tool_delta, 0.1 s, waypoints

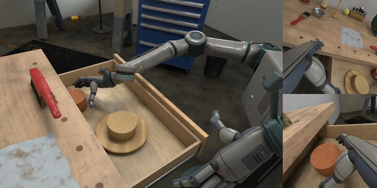R -215 558 613, -57 65 -50, -60 8 79, 93, tips 14 -37 105, 22 130 99, 3 132 103, -13 132 99, -32 124 77. L 127 331 235, -48 61 64, 56 -35 75, 93, tips 15 37 105, 21 -130 99, 4 -132 103, -13 -133 99, -32 -124 77. Camera 621, 5 65 76, 100 -7 0

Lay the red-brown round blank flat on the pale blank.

R504505504499499500500t500500499i500500500r500500500l500500500 L500500500t500500499i500500500m500500501r500501500l500500500
